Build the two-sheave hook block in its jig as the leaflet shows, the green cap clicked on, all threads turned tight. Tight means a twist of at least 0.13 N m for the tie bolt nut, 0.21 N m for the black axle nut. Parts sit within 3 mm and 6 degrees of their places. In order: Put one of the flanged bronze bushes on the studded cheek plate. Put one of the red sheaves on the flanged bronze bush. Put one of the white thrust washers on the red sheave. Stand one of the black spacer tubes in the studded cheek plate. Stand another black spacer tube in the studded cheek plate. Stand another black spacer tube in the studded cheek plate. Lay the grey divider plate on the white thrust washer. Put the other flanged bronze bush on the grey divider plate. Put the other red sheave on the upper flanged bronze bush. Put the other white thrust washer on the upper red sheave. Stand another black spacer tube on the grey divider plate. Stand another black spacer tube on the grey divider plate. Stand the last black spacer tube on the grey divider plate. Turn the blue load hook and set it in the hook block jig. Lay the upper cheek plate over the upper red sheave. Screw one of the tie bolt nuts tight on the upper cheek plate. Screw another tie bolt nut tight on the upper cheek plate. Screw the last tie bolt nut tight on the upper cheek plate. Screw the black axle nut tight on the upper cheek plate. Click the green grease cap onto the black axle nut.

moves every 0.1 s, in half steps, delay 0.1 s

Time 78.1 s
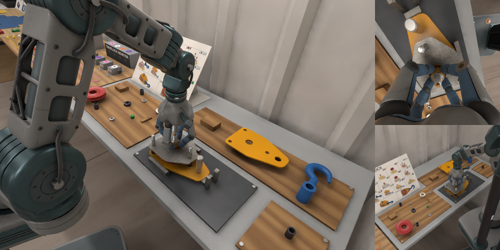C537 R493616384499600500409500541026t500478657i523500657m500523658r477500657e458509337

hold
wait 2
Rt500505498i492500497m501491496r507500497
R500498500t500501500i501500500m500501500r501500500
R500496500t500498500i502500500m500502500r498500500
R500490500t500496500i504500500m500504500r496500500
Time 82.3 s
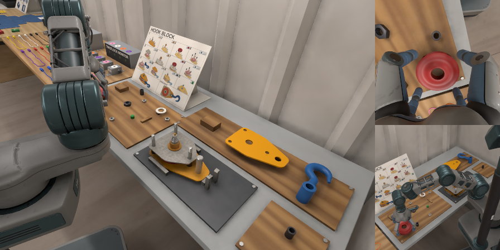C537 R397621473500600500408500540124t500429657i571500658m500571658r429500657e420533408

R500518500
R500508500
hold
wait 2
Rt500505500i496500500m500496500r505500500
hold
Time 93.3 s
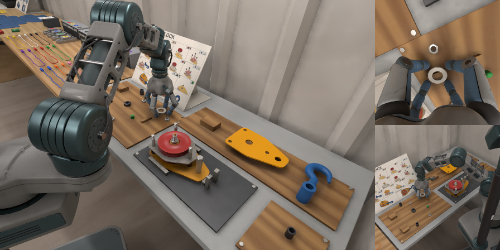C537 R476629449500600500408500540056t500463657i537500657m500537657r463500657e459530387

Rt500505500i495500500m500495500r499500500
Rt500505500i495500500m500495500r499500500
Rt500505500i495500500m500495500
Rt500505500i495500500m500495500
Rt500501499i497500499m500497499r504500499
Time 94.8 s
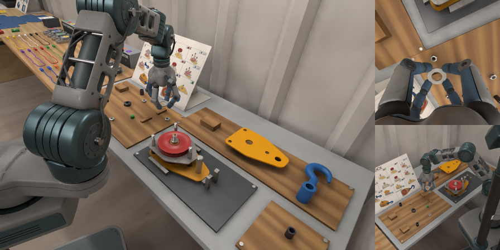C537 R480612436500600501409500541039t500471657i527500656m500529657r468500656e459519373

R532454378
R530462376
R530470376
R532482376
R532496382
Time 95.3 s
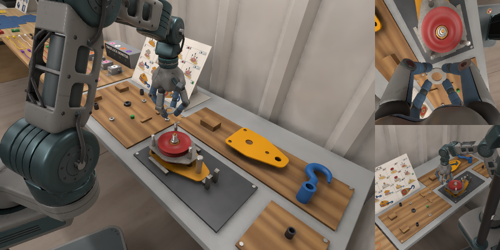C537 R488601404500600501409500541039t500471657i527500656m500529657r468500656e456509345

R523516410
R515528444
R506522476
R502508494
R500500500
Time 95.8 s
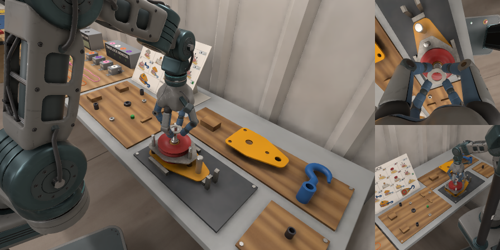C537 R493604384500600500409500540039t500471657i527500656m500529657r468500656e455506332

hold
R500500500
R500504498
R500508496
R500514496
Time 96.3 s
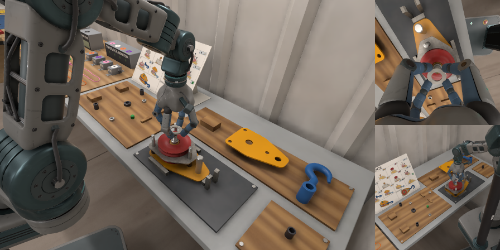C537 R493604384500600500409500540039t500471657i527500656m500530657r468500656e455506332

R500518498
R500520500
R500520500
R500520500
R500520500
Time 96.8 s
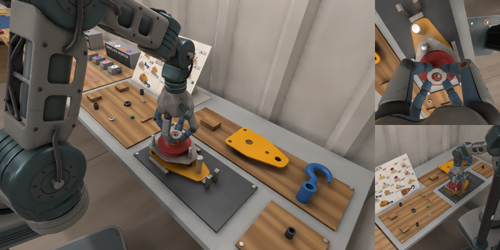C537 R493609383500600500409500541039t500471657i527500656m500530657r468500656e456507334

R500516500m500486494
R500510500
R500506500
hold
hold
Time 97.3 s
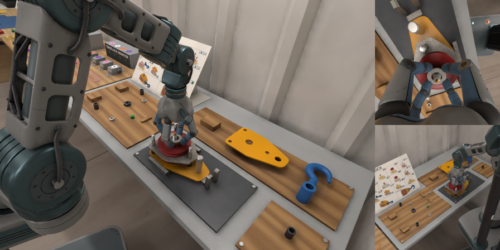C537 R493613383500600500409500541039t500471657i527500656m500529657r468500656e457508335

hold
Rt500504499i496500499m500493498r504500499
R500498500t500501500i501500500m500501500r501500500
R500496500t500498500i502500500m500502500r498500500
R500490500t500496500i504500500m500504500r496500500
R500470500
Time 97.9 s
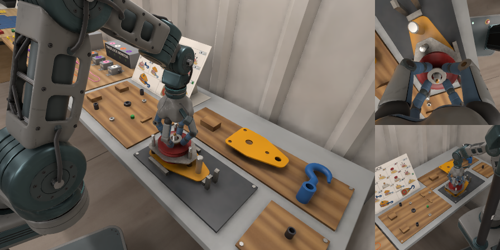C537 R493612383500600500409500541042t500470657i528500657m500531657r466500657e457508335

R502448498t500497500i504500500m500503500
R510436490500502500500t500497500i505500500r501500500
R526438476500506500500m500502500r501500500
R553454453500518500500i503500500
R577470431500528500500i502500501r500500501
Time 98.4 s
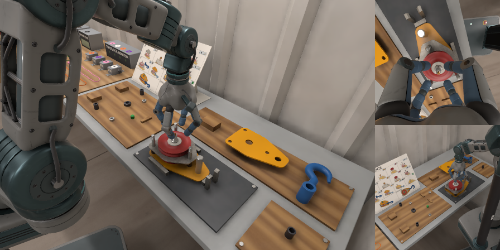C537 R496600381500600500409500542051t500465657i534500657m500535657r464500657e454505330

R589486419500536500500e524512474
R593498417500540500500r499500501e534518478
R591506415498542500500e540518483
R593512417498540500500
R591516417500540500500t500499501
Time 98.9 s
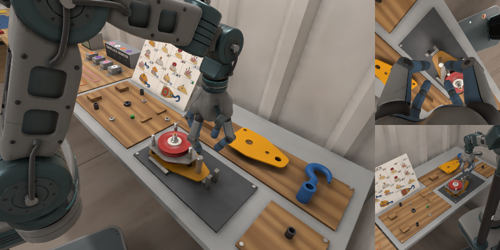C537 R518596361500600500428500569052t500464657i536500658m500536657r464500658e461508324

R591520417500540498500
R591522417500540498500
R591526419500540498500
R591528419498540498500
R591532421498540498500
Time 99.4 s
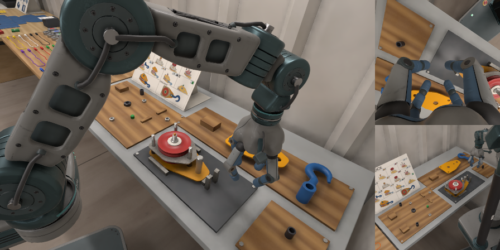C537 R543602339499600501457499590054t500463658i536500658m500536657r464500658e477516319

R589536423500538498500
R585540427500534498500
R567540441500524498500
R547536461498512498500
R524522482
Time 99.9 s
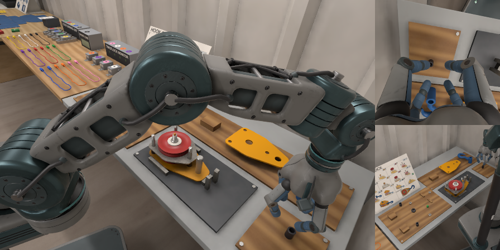C537 R564611319499600501488499599054t500463658i536500658m500536657r464500658e494530315

hold
hold
R500498502
R500502502t500506500i495500500m500496500r506500500
R500510500
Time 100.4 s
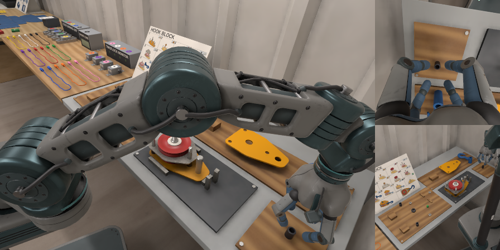C537 R567614316500600500489500599054t500463658i536500658m500536657r464500658e497534315

R500520500t500506500i495500500m500496501r506500500
R500534500t500504500i495500500m500496501r504500500e502518494
R500540502t500503499i497500499m500497499r504500499
R500540500t500506498i492500497m500492497r509500497
R500534500t500501500i499500500m500498500r501500500
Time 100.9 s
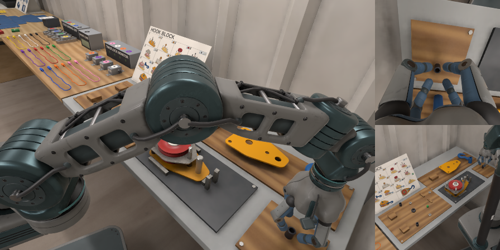C537 R567620316500600500489500599040t500471658i529500657m500530658r471500658e498537314

R500526500
R500516500
Rt500499500
R500502500t500499500
hold
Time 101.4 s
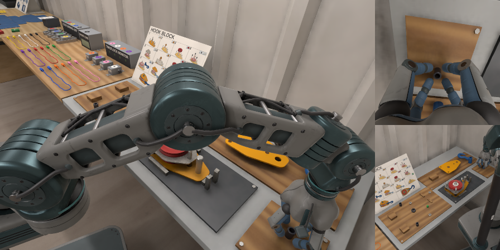C537 R568626317500600500489500599037t500472658i528500657m500528658r472500657e499539314

hold
Rt500505500i495500500m500494500r505500500
hold
Rt500505500m500494500r505500500
Rt500505500i495500500m500494500r505500500
Rt500505500i495500500m500494500r505500500
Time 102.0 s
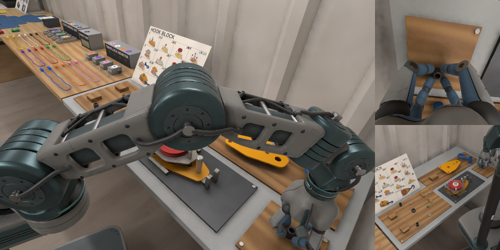C537 R568626316500600500489500599027t500477658i523500657m500523658r477500658e499539314

Rt500505500i495500500m500494500r505500500
Rt500505500i495500500m500494500r505500500
Rt500505500i495500500m500494500r505500500
Rt500500499i499500500m500499499r505500500
Rt500503498i497500498m500495497r503500498
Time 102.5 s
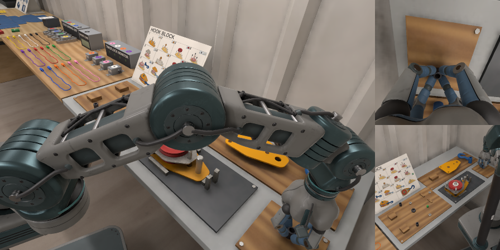C537 R568626316500600500489500599015t500483659i518500658m500517659r483500658e499539314

Rt500506497i492500496m500490495r507500496
Rt500509496i488500494m500487494r510500494
R496488504t500507497i491500496m500489495r508500496
R490468510
R472448526
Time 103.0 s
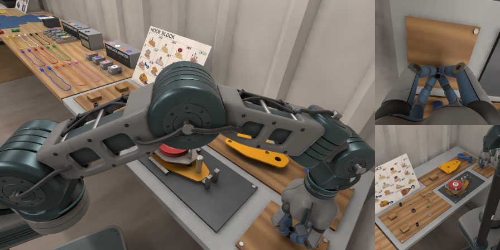C537 R567625317500600500489500599014t500483657i517500657m500516658r484500657e499538314

R447440547502504500500
R427442565500506500500
R415448573500506500500t500507497i490500495m500488494r510500495
R411456579500506502500t500508496i488500494m500487493r511500494
R409462579500506502500t500509496m500486493
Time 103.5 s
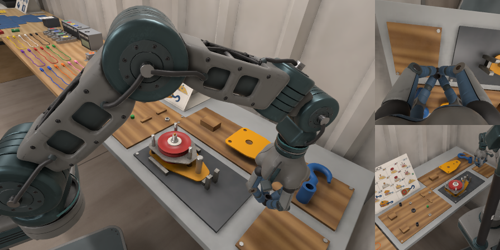C537 R551611332501600500493500600014t500483657i517500657m500516658r484500657e485522318

R411466581500506502500
R409468583500506502500
R409472583500506502500
R409476585500506502500e446476513
R409480583500506502500
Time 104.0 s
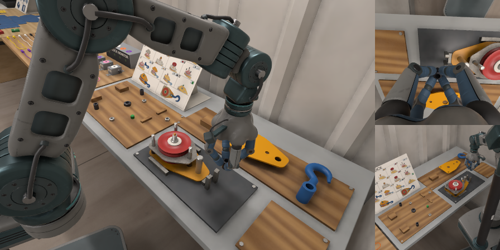C537 R527602353501600499499501600013t500483657i517500657m500516658r484500657e468510323

R407486581502506502500
R419496573
R441508553
R466510532500500504500
R486506514
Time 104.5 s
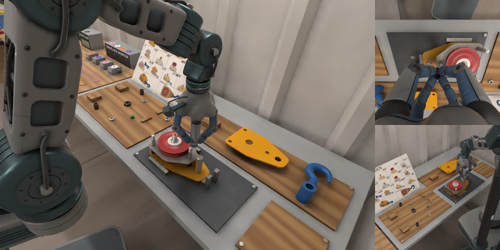C537 R507601370501600500502500600013t500483657i517500657m500516658r484500657e457506327

hold
hold
hold
hold
R502504498
R502508498
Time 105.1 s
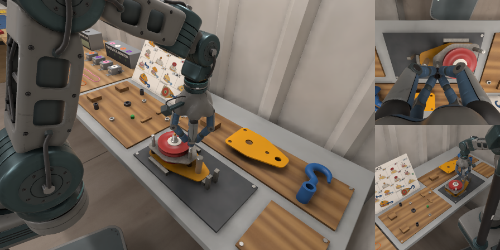C537 R506601371500600500502500600013t500483657i517500657m500516658r484500657e457506328

R500514498
R500520498
R500534500
R500546500
R500542500
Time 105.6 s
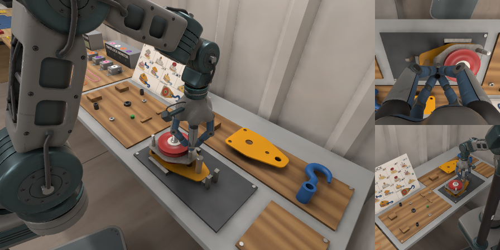C537 R506606371499600500502500600013t500483657i517500657m500516658r484500657e459507329

R498528500
R500516500
R500510500
hold
R500502500
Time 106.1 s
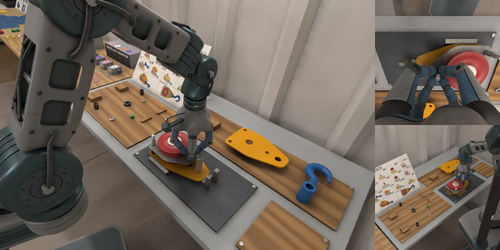C537 R506614371499600500502500600013t500483657i517500657m500516658r484500657e461508331

R500500500
hold
Rt500506497i490500495m501490495r508500496
R500498500t500502499i497500499m500496499r503500499
R500496500t500499500i501500500m500501500r499500500
R500494500t500497500i503500500m500503500r497500500
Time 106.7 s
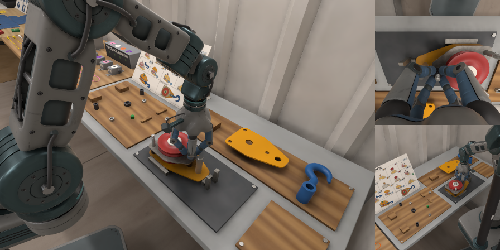C537 R506614371499600500502500600015t500483658i518500657m500517658r484500657e462508331

R500488500t500495500i505500500m500505500r495500500
R498466500
R492442506500502500500i502500500m500504500r497500500
R470428526500506500500m500502499
R443428547500510500500r499500500
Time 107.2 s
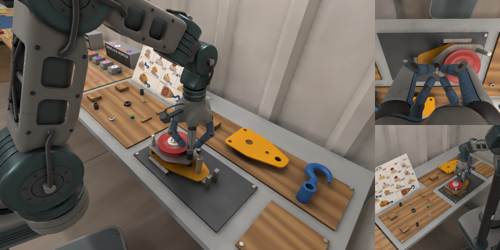C537 R505605372500600500503500600025t500478658i522500658m500522658r479500657e459507329

R419444567500516500500
R403462579500522500500
R397480585500524500500
R395490587500524502500
R395498587500526502500
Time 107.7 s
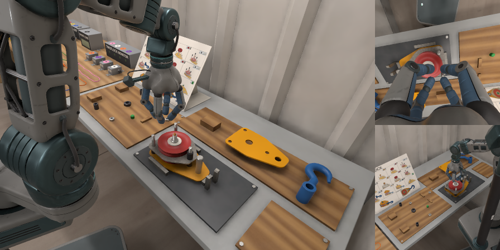C537 R481593391501600500520500598026t500477658i522500658m500522657r478500657e449503330

R395504587500526502500
R393508587500526502500e493508558
R395510587500526502500e489514566
R395514585502526500500
R395518587502524500500
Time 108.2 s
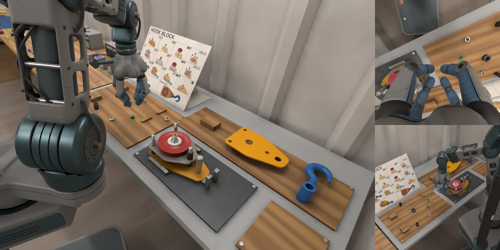C537 R453595414500600499543501590026t500477658i522500658m500522657r478500657e447504345

R395522587502524502500
R397526587502526502500
R399530585502526502500
R399532585502526500500
R401538583502524500500
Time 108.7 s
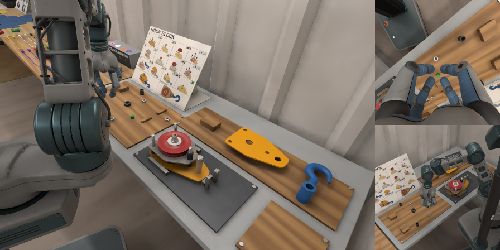C537 R426602436500600499563500578026t500477658i522500658m500522657r478500657e439509368

R405546579502520500500
R425550561502512502500e459542573
R451548541502506502500e473540550
R480530520502504500500e486524524
R496510506502502500500e494504510
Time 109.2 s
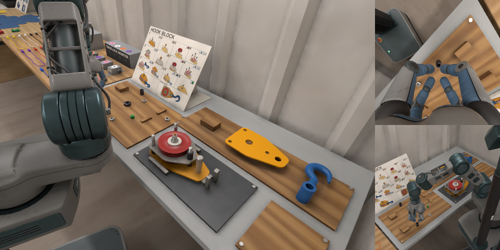C537 R406613452500600499572500569026t500477658i522500658m500522657r478500657e428519389

Re502498498
hold
hold
R500500500
hold
R500506500t500498500i502500500m500502500r498500500
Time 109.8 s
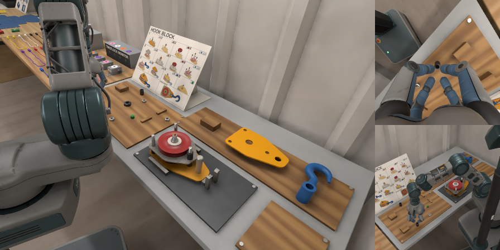C537 R406614453500600500572500569026t500477658i522500658m500522657r478500657e427520390

R500514500
R500526500i502500500r498500500
R500538500
R500542500
R500538500
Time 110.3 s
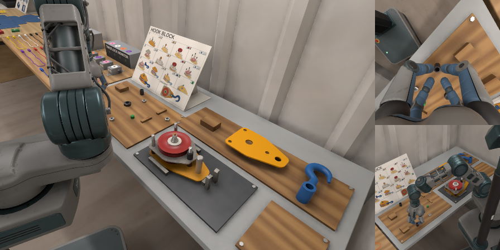C537 R406619453500600500572500569030t500476658i524500658m500524657r476500657e427521392

R500530500
R500520500
R500512500
hold
hold
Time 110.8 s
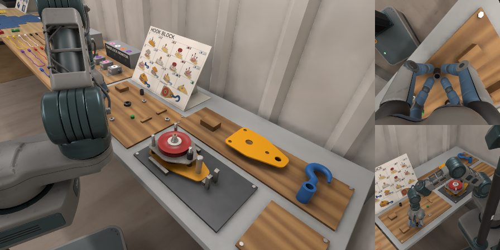C537 R406626453500600500572500569030t500476658i524500658m500524657r476500657e426524394

hold
Rt500505500i495500500m500495500r505500500
hold
Rt500506500i495500500m500495500r505500500
Rt500506500i495500500m500495500r505500500
Rt500506500i495500500m500495500r505500500
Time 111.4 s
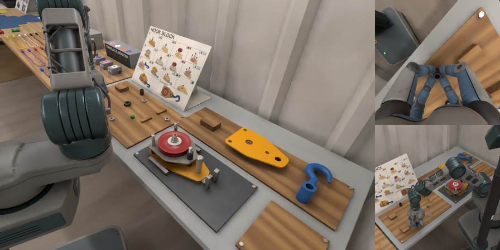C537 R406626453500600500572500569019t500481658i519500658m500519657r480500658e426524394

Rt500501500i495500500m500499500r503500500
Rt500503498i497500498m500496498r504500498
Rt500506497i493500496m500491496r508500496
Rt500509495i489500493m500487493r513500493
Ri488500493m500487493
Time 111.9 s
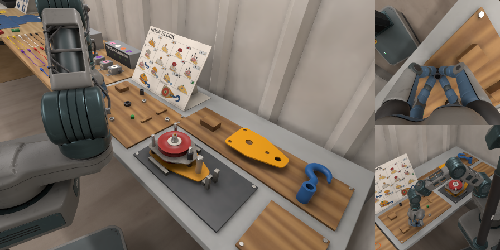C537 R406626453500600500572500569015t500484658i517500657m500518658r483500658e426524394

R504488496i489500494
R510468490m500488494
R528452472i489500495
R553446449
R575446427
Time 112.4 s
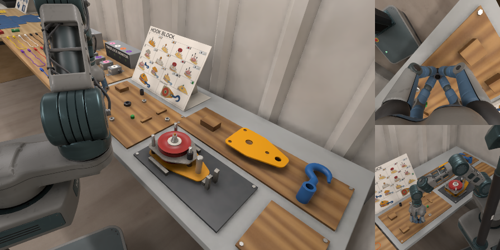C537 R410619449500600500572500569014t500484657i516500657m500517657r483500657e428521390

R583452419
R585460415
R587466415
R589468413
R589472413
